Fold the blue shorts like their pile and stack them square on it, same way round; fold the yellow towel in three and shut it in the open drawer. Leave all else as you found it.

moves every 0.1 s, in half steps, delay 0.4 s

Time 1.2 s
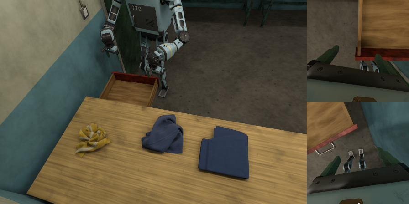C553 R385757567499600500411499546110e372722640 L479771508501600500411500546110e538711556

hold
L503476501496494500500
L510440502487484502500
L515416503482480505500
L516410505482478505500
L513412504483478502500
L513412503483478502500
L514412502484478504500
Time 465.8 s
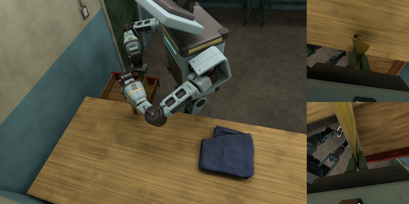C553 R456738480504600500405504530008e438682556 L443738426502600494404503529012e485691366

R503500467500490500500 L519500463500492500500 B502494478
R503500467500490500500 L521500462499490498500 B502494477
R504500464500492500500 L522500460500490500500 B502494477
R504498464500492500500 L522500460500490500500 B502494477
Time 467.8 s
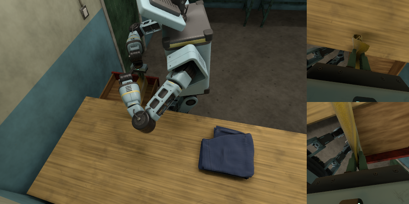C553 R456738479504600500405504529008e450686557 L443739425502600494404504529012e470688357

R502500486 L508500485500496500500 B501498491
R501500488501498502500 L505500488 B501498493
R499500494501498502500 L503500492500498500500 B500499495
R501500497 L502500495
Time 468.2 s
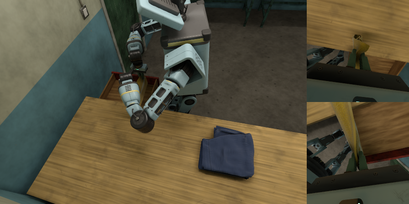C553 R456738479504600499405504530008e451686557 L443739425502600493404504529012e469687357

B500499499
hold
R498500501
hold
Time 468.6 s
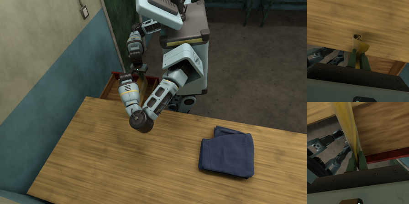C553 R455738479504600500405504530008e453686557 L443739425502600493404504529012e468687356

hold
hold
hold
hold
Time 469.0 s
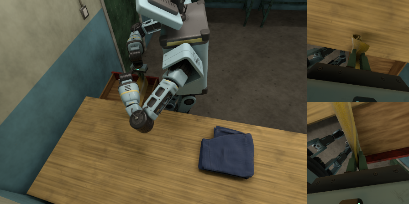C553 R456738480504600500405504530008e453686557 L443739425502600493404504529012e468687356

hold
hold
hold
R505502522 L505502522
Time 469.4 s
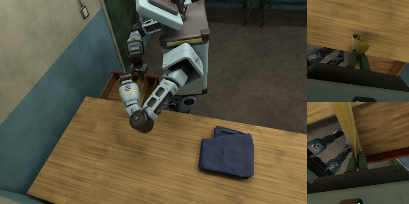C553 R456738479504600500405503530008e453686557 L443739425502600493404504529012e468687356

R508504546500500500500 L508504546498500501500
R508506554 L508504554
R508506554499500498500 L508502554497500499500
R509506552 L509502552
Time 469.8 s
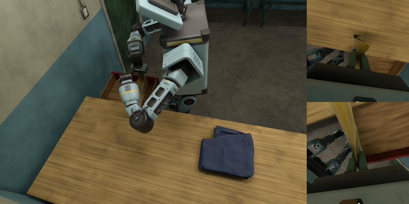C553 R456738480503600500405503530008e453686557 L443739425502600493404504529012e468687356

R508506550 L509504552498502501500
R507506553 L509504552498502501500
R507508553499500498500 L506508551497500499500
R504524547 L504524547497500499500
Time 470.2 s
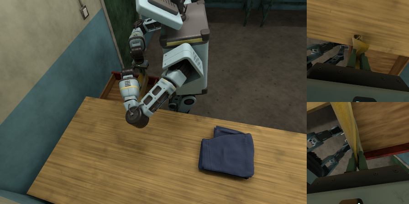C553 R458739493504600499405505530008e457687571 L445740439503600492404505529012e460693368

R500542543 L502542544496500500500e486520548
R500550540501500497500 L500550540496500500500
R500546538 L499546537496500500500
R498528523 L500528522
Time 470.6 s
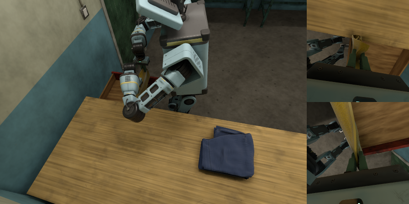C553 R459741503505600498405505530008e461687579 L447741449503599490405506530012e455696377

R499510507 L500508509
hold
hold
hold
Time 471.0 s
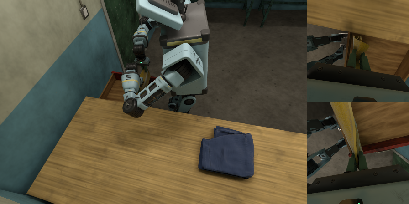C553 R459751511507600498405507530008e468690588 L447752457503599486405507529012e453701388

hold
hold
hold
hold
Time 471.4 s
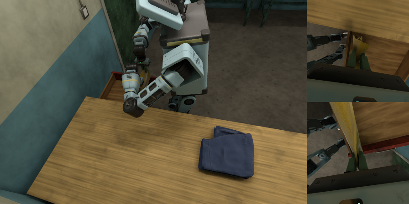C553 R459752512507600499405507530008e468690588 L447752458503599486405507529012e453701389

hold
hold
hold
R504522500499500498500 L504522498499500498500
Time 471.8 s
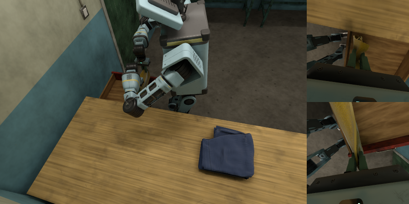C553 R459752512507600498405507530008e468690588 L447752458503599486405507529012e453701389

R508542498498500496500 L507544496496502497500
R508552498497500495500 L509552495495502496500
R508550498 L508550498496500497500
R508550498498500496500 L508550498496500497500
R507550496500500496500e505518493 L508550498495500496500e505514509
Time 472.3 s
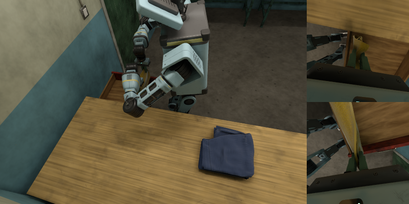C553 R459754512507600498405507530008e469691588 L447753457503599486405507529012e453702389

R507550496500500496500e504518491 L507550496495500496500
R508548498497500495500e507520492 L507550496496502497500
R503542501497502495500 L504542498496502497500
R498534501499500494500 L496534502497500495500
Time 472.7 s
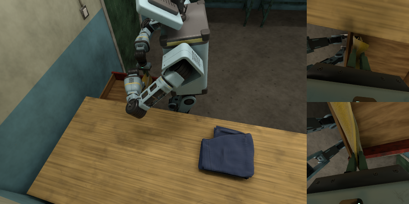C553 R461765511511599497405511529008e471697587 L449765457506598483405511530012e456707390

R494530501499500494500 L493530504498500492500
R494530501498500492500 L492530502498500492500
R486524503497500495500 L486524503
R478516505498500496500 L480516506498500496500
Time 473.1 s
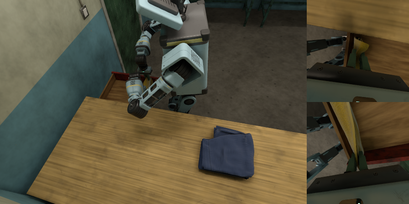C553 R463776511514599496406515530008e472701585 L450776456509598480406515530012e457710392

R475516508497500495500 L477514507498500496500
R475516508497500495500 L475516508500500496500
R476516506 L475516508500500496500
R476516506 L474516507
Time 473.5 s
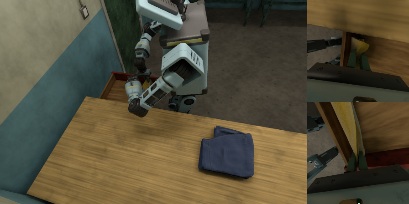C553 R461782511519598495406520529008e473703584 L448782457513597478407520530012e458712396

R474516507499500498500 L474516507
R474516507 L476516506499500498500
R476516506499500498500 L477518507
R477518507 L475518508
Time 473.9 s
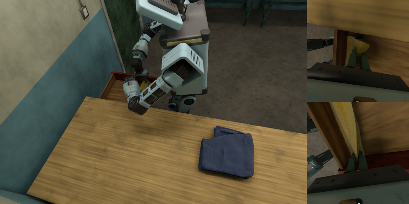C553 R455785513522597493407523529008e472704582 L443786458517596478407523529012e457712400

R477520507501500497500 L477518507499500498500
R477522507500500496500 L477520507
R476522506 L477522507499500498500
R476522506499500498500 L476522506498500496500
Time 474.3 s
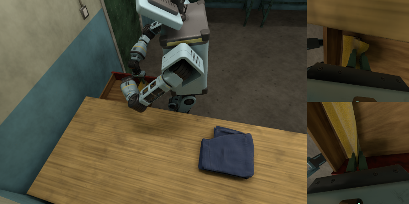C553 R450789514523597493407524529008e471705580 L437789460518596477407524529012e456713405

R478522505498500496500 L477522507
R479522506 L477522507501502497500
R479522506 L480524506
R480522506 L482524505500500500500
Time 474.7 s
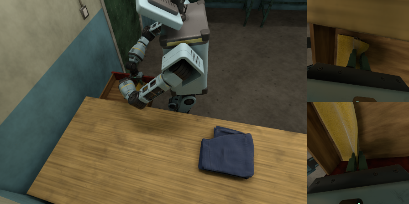C553 R444794515525597493408526529008e470706576 L432794461519595477408526529012e456713411

R482524505 L482522505
R484522504 L482520505
R490512503 L490514503
hold
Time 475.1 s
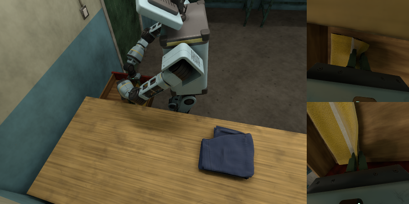C553 R439799517527596492408528529008e469708571 L427799463521595476409528529012e456713419

R500502500
hold
R498502501500500500515 L498500501500500500513
R493498504501502502500 L492498502501500502500
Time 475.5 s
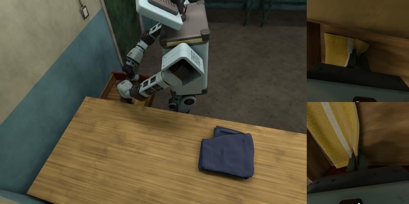C553 R436803518527596492408528528008e469710567 L424803463522595476409528529012e457714426

R487494505502502504528e493490504 L485494506501500506525
R480490506501500506500e491486505 L480490506502500508500
R479488506502500508531 L479486506502500508530
R477484507504500512500 L477482507503498510500e488486490
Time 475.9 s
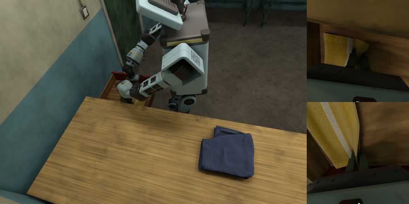C553 R436803518527596492408528528018e469710567 L424803463521595476408528529021e457714426

R479478506505500513510 L479478506504498512511
R485456506505500513500 L484458504504500516500
R493436504506500515500 L492436502504500516500
R504428500505500513500 L504426498505500513500
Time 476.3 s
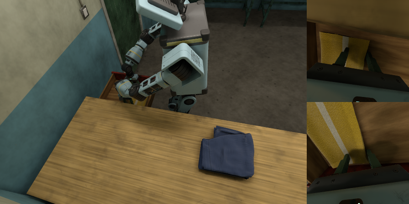C553 R432801519522597493407523530059e468708568 L420801465516596477407523529060e456712426

R517430498503500510500 L517430498505500509500
R520430499502500508500 L521430498505500506500e489476447
R520430499502500508500 L520430499505500506500
R520430499502500508500e499464530 L521430496505500506500
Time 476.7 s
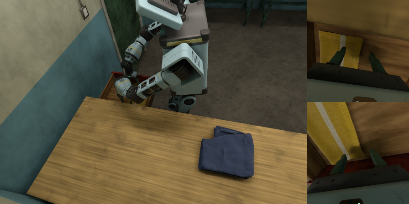C553 R429792520511599497405512530069e467702575 L416792466506598480405511529071e452709417

R520436499504498507500 L520434499505500506500
R512460501 L511460499
R504486500500500500500
L500500500500500500500
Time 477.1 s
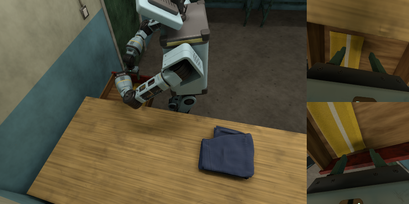C553 R433774520503600499405503531069e467693585 L421774465498599485405503530071e450703403

hold
hold
R515502512489504505490 L503488489
R529502526478510509481 L505476479500502500500
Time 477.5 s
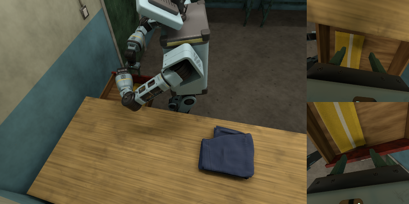C553 R435767520500600500405500530069e467691587 L423767465496599487405500530071e450702400

R536502531472512512500 L508472476
R535500529472512512490 L510472475499502498500
R535500529474512511500 L509472473499502498500
R534500527474510511490 L507472474500502500500
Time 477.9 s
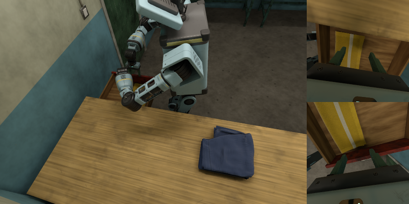C553 R436767521499600497405500531061e469691589 L423766464496599487405500530071e450702399

R535500529474510511500 L508474476500502500500
R532502528474510511493 L509472473498504501500e500480473
R526514525475512513500 L509470464498506501500e501476463
R520526521476512515492 L508470455499506498500
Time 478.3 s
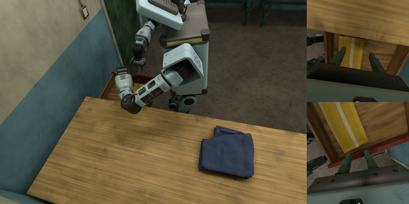C553 R444767527489597477408499540040e485691605 L425759459496599487405500531071e450699393

R518532518478512514500 L510470450499506498500
R518530518478512514494 L508470451500506500500
R518530518478510514500 L510470450500506500500
R518530518479510515492 L511470452500506500500
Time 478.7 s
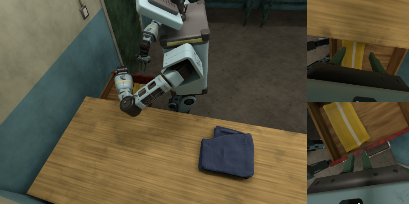C553 R451768533478589461412499547022e502688615 L427753452494599487406499534071e450695386

R519530519479512515500 L508470451500506500500
R518532518478512514500 L510470450499508498500
R509534504483508511500 L511472447499510498500
R503538492490506507500 L514474444500514500500
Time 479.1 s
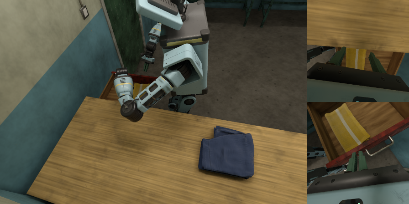C553 R456775537465578448416499555007e512689618 L429746441494599487408500539071e454691375

R497538486492504506500 L515474441500516500500e538464447
R497540486492504506500 L515474441500514500500
R498540487493506508500 L516474443499514498500
R501538488492506506500 L513478446499514498500
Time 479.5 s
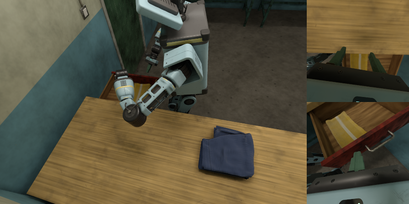C553 R459782540454566440421500561000e522695617 L431739430494599487410500544071e460686364

R499522494 L508484467500508500500
hold
hold
R500500500
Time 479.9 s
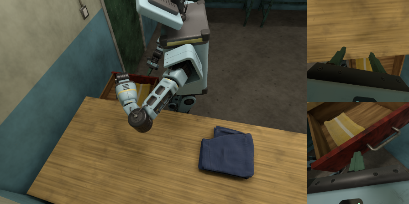C553 R459791537449560438423500564000e527705611 L435734417492599488416500555071e469679353

R501500497
R498500492
R494498485
R494498483501500502500
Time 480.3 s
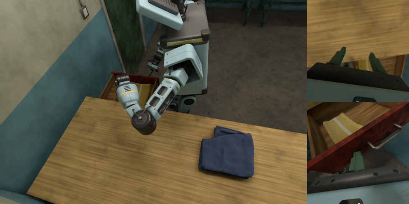C553 R459794536447557438424500565000e528708609 L436732413492599489418500558071e473676349

R495500482
R496500484
R494500476
R492500466
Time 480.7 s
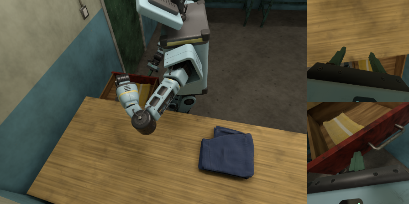C553 R458794535447558438424500565000e527709608 L436732413492599489418500558071e473676349

R491500460
R491500460
R491500460 L499500498
R489500456
